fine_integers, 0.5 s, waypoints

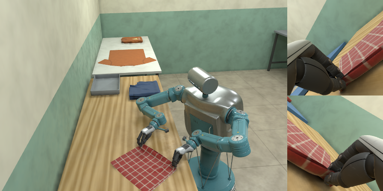R 613 -137 28, 57 3 -82, 82 4 57, 0, tips 15 38 126, 21 51 126, 4 51 125. L 581 128 26, 57 3 -82, -82 -3 -57, 0, tips 15 -38 125, 20 -52 126, 4 -50 125. Base. Camera 1362 815 1018, -56 -69 -46, -77 64 -2
61336,-13727,2753,18310,19227,6087,0,1481,3838,12588,2101,5144,12598,439,5104,12545,58094,12810,2649,-19068,18303,-5718,0,1482,-3783,12512,1964,-5175,12593,363,-4993,12476,0,0,0

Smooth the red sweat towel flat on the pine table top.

61777,-13775,2964,18311,19225,6087,2511,1495,2332,12452,2133,6983,12617,411,6513,12510,58510,12788,2816,-19071,18301,-5713,2468,1496,-2377,12399,2117,-6923,12608,404,-6632,12501,24,26,-2
